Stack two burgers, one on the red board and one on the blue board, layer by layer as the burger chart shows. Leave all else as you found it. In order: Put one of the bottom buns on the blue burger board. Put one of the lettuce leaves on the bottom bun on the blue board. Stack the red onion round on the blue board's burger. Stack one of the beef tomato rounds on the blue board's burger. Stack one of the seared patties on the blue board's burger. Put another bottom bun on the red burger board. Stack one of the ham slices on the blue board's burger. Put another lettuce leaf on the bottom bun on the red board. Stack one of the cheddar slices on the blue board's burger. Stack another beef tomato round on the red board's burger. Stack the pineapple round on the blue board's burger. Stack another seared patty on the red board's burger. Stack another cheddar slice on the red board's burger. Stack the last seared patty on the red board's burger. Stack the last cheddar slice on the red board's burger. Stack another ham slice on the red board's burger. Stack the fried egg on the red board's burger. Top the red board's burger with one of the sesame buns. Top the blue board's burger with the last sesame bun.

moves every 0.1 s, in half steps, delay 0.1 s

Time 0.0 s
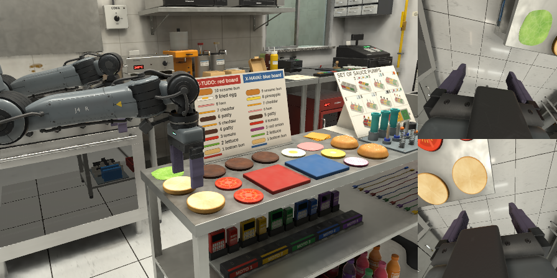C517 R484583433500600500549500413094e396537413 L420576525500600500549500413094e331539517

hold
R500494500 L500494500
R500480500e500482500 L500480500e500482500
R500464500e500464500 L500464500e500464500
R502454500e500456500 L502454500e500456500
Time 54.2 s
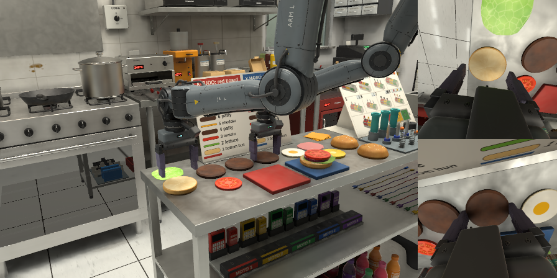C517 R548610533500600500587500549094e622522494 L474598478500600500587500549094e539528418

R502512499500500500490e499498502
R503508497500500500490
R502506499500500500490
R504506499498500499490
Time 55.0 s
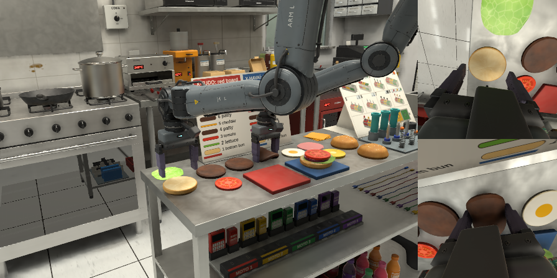C517 R548611533500600500587500549075e622522494 L474598478500600500587500549094e539528418

R500474500
R507456496
R517444490
R537446478
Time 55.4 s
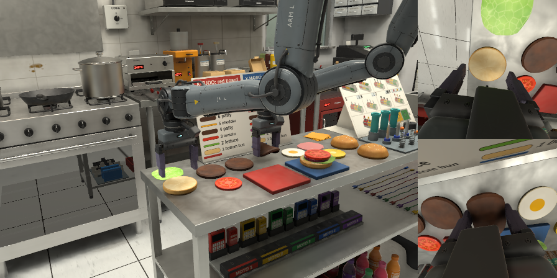C517 R549604532500600500587500549075e625523492 L474598478500600500587500549094e539528418

R554452468
R556464467
R544474474
R524484486
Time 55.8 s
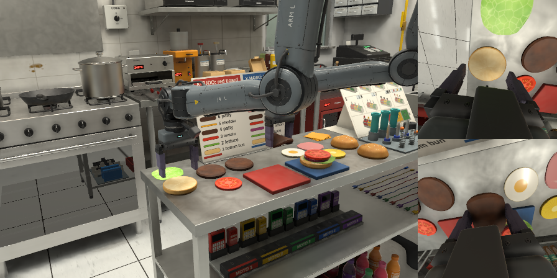C517 R560595526500600500587500549075e638527485 L474598478500600500587500549094e539528418

hold
hold
hold
hold
R515500491 L500522500
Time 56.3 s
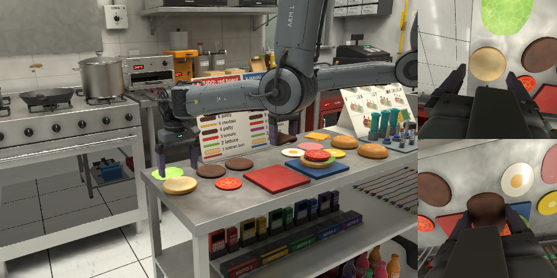C517 R561593525500600500587500549075e641528483 L474598478500600500587500549094e539528418

R534500482 L500542500
R556500469 L502546499e475498492
R568500460 L502542501
R576500456 L500536500
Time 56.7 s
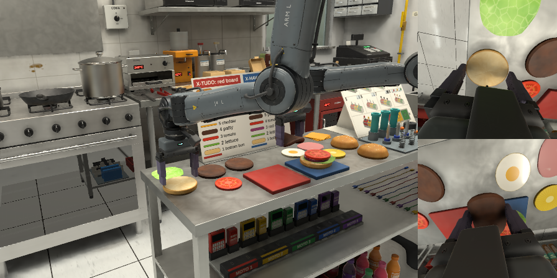C517 R570593520500600500587500549075e653529477 L474606478500600500587500549094e534528417

R576500456 L502532501500500500500
R563506463 L502520499
R544514472 L501508496498500499490
R522518485 L499506496498500499490
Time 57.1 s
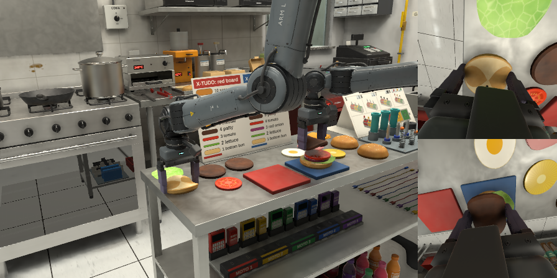C517 R584594511500600500587500549075e664527471 L474611479500600500587500549094e533528417

R507520496500500500519 L499504498499500502490
R502514501
L499504496498500501490
hold
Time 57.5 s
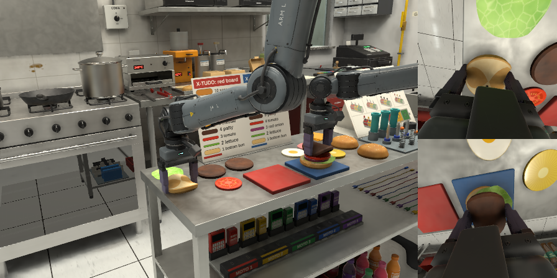C517 R587598510500600500587500549076e667527470 L474611478501600500587499549084e533528418

hold
R501500498
R501498498
R501490498
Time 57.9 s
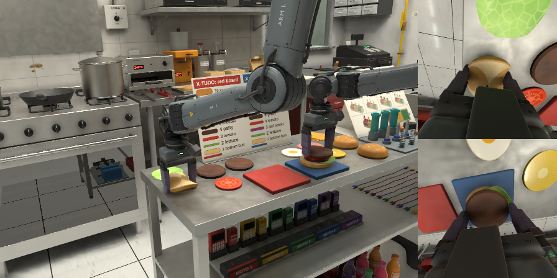C517 R587597510500600500587500549094e667527470 L474611478501600500587499549075e533528418

R500478500500498500500
R501464511
R505460528500498500460 L499502498499500502497
R508472558500496500460 L499488498499500502496
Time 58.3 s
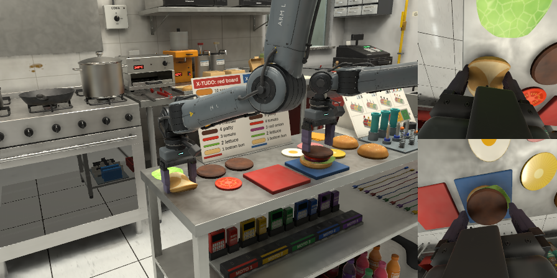C517 R587593511500600500587500550094e667527470 L474611478501600500587499549075e533528418

R509488583500494500460 L503470497499500502509
R511498600500494500500 L512456501
R514504607500494500460 L528454505
R514508607500494500468 L553464510
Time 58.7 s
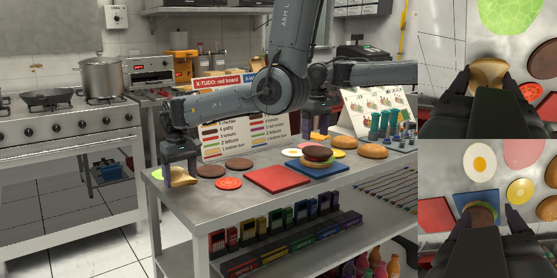C517 R589589527500600500585500553069e659528470 L475605478500600500587500549071e536528416

R515516603501494498500 L572478510
R513536592 L566488509
R512552582502496501500 L548492506
R507550562502496501500 L524496504
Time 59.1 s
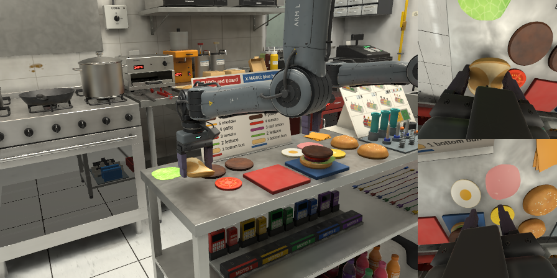C517 R593595552500600499582500557037e648528483 L490599480500600500587500549074e545528411

R505538543502496501500
R503520521 L500500500
hold
hold
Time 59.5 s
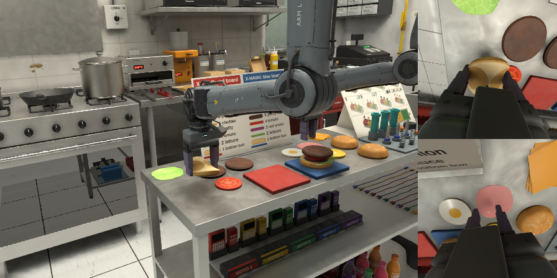C517 R594602560500600500581500559037e646528488 L491599481500600500587500549074e546528411

hold
hold
hold
R500504500 L502500501
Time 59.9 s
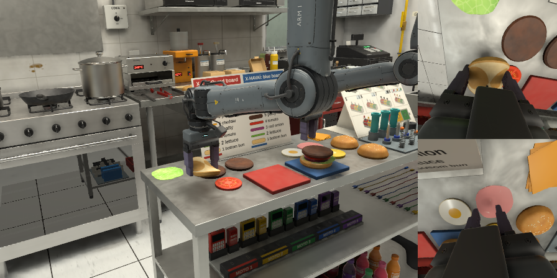C517 R594602560500600500581500559037e646528488 L492599480500600500587500549074e546528411

R500518500500498500500 L520502503
R500530500500494500500 L542502505
R500532500500494500500 L570504508
R501530498 L590504511
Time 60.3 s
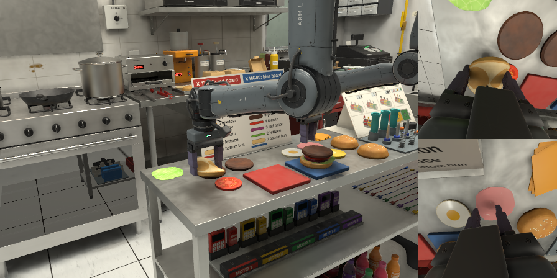C517 R594606560500600500580500561037e646528490 L496599481500600500587500549074e547528409

R501524498500498500500 L598504513
R498516499 L600506514
R498508501 L601506516
L601504516500500500500
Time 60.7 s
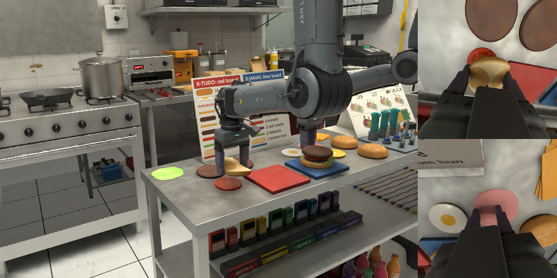C517 R594611560500600500578500562037e646527491 L517600484500600500587500549074e548527401

L600504513
L596504512
L582510511
L564516508
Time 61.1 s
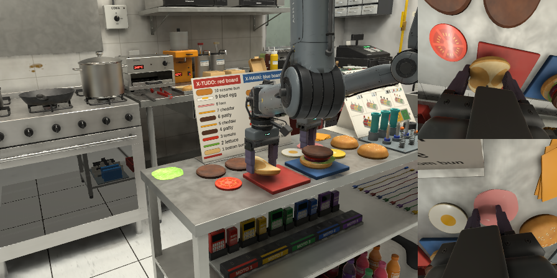C517 R594611560500600500578500562037e646527491 L539601487500600500587500550074e544527398

L536520505
L512520503500500500520
L500512500
hold
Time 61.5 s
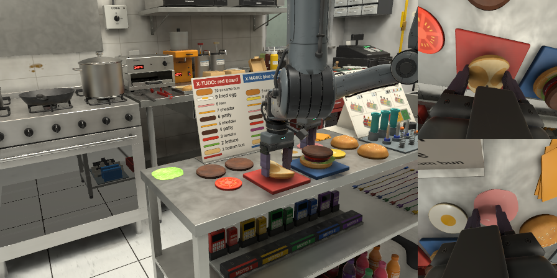C517 R594611560500600500578500562037e646527491 L548606488499600500587501550074e542527401

L500498500
hold
L500496500
L498496499
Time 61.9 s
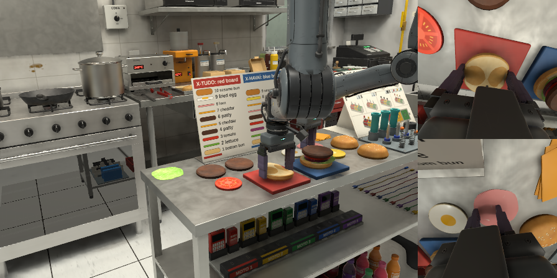C517 R594611560500600500578500562037e646527491 L549606488500600500587500550094e542527401

L498496499
L500496500
L500496500
hold
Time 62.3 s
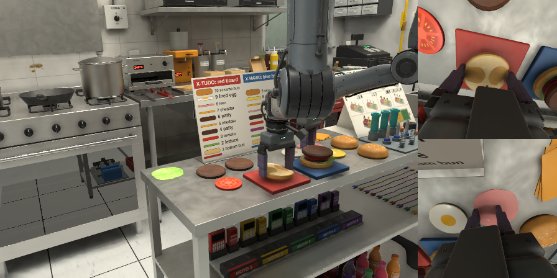C517 R594611560500600500578500562037e646527491 L549605488500600500587500550094e542527400

L498496499
hold
L500496500
L500496500
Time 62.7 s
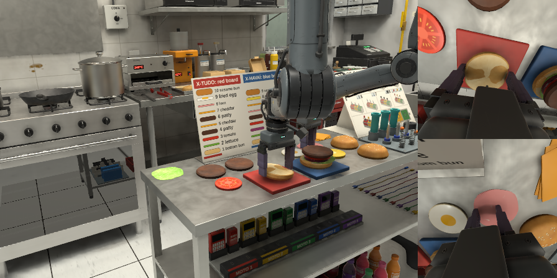C517 R594611560500600500578500562037e646527491 L548604488500600500587500550094e542527400

L500496500
L500494500
L500494500
L498494499
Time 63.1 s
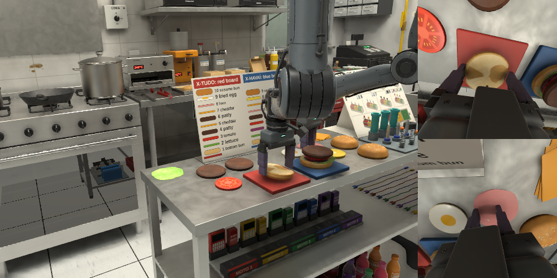C517 R594611560500600500578500562037e646527491 L549603488500600500587500550094e542527400

L498494499
L500492500
L500490500
L500490500
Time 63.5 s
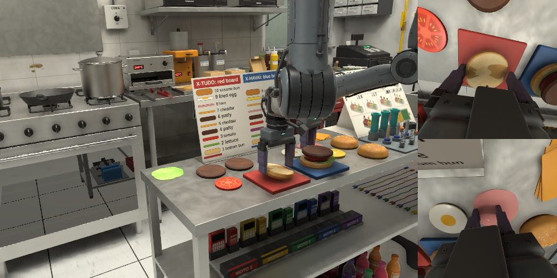C517 R594611560500600500578500562037e646527491 L549601488500600500587500550094e543527399

L498494499
hold
hold
L500500500
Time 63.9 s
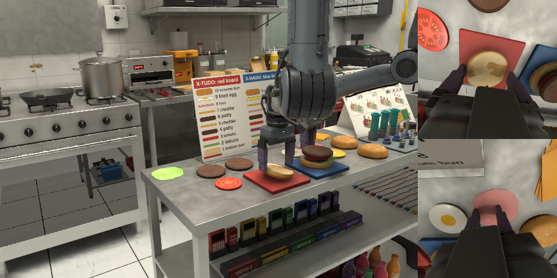C517 R594611560500600500578500562037e646527491 L548600488500600500587500550094e543527399

R500506500500500500490 L498498501
R500506500500500500490 L489486503
R500506500500500500490 L475474508500500500460
L448480516500498500460
R501506498500500500490 L422494523500496500460
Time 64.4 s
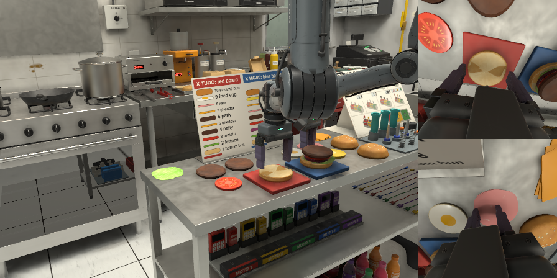C517 R594611560500600500578500562033e646527492 L546597488500600500587500549094e543527399

R501506498500500500490 L407500525500494500460
R501506498500500500490 L404502527500494500460
R501506498500500500490 L402502526500496500471
R501506498500500500490 L400502528500496500500
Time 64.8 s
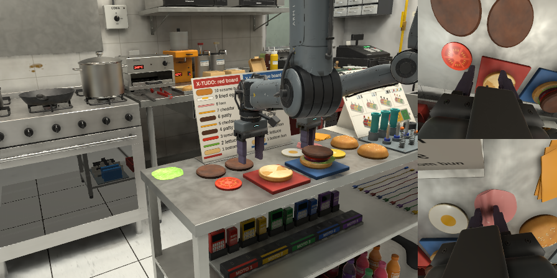C517 R594611560500600500578500562021e646527492 L527597494500600500585500553048e546528407

R501506498500500500491 L400504528499496502500
R501504498500500500491 L402506528499496502500
R501492498498500499491 L402508526500494500500
R501478498 L402510526500494500500
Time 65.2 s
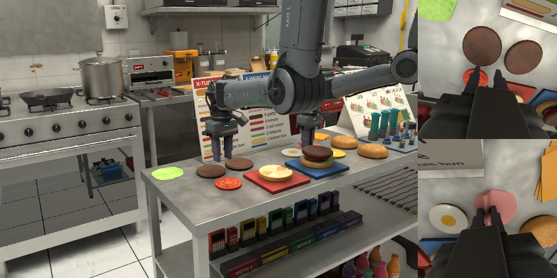C517 R594610560500600500578500562017e646527491 L502598502500600499583500556034e540528423

R500460500500500500495 L402512528499496502500
R499446498 L402512528501496502500
R498438485 L404510527502494501500
R498438468 L411510524
